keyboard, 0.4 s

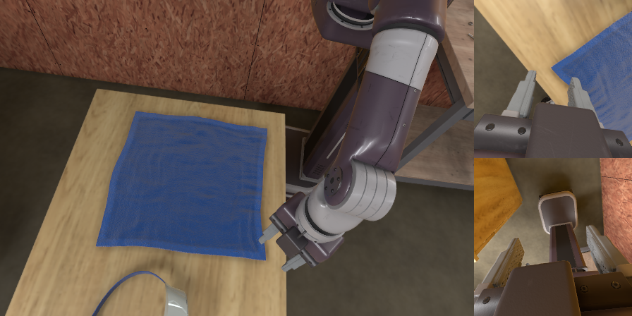R 78 389 903, 0 100 0, 17 0 98, 94. L 137 534 134, -20 98 -9, -65 -7 76, 49. Camera 1635, 10 86 50, 99 -12 0

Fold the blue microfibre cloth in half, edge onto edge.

L> a1 f3 w1
